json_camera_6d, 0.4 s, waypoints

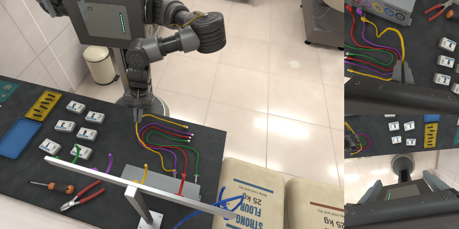R -367 -355 724, -2 55 83, -99 -12 6, 110. L -143 19 854, -12 81 57, -98 -19 5, 5. Base. Camera 879, 2 -55 -83
{"right": {"position": [-0.367, -0.355, 0.724], "rotation": [-0.139, 0.824, -0.549, -0.990, -0.124, 0.063], "gripper": 0.110}, "left": {"position": [-0.143, 0.019, 0.854], "rotation": [-0.151, 0.553, -0.819, -0.981, -0.186, 0.055], "gripper": 0.005}, "base": [0.000, 0.000, 0.000]}

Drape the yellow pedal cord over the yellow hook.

{"right": {"position": [-0.366, -0.355, 0.724], "rotation": [-0.138, 0.824, -0.549, -0.990, -0.124, 0.063], "gripper": 0.110}, "left": {"position": [-0.127, 0.009, 0.778], "rotation": [0.131, 0.424, -0.896, -0.978, -0.096, -0.188], "gripper": 0.000}, "base": [0.000, 0.000, 0.000]}
